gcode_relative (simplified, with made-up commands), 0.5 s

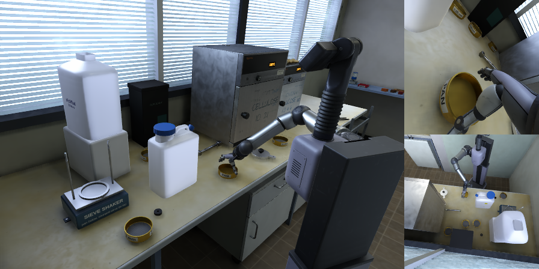R 526 85 37, 3 0 -100, 97 23 3, 81, tips 13 -31 89, 18 110 90, 3 110 91, -11 111 88. Base. Camera -535 639 769, 85 -32 -41, -33 -94 5

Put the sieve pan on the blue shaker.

G91 G1 X-0.3 Y-0.8 Z-6.0
M100 (thumb) 0.1 2.1 2.3
M100 (index) 0.0 -5.0 4.0
M100 (middle) -0.1 -3.4 3.2
M100 (ring) -0.1 -4.4 4.1
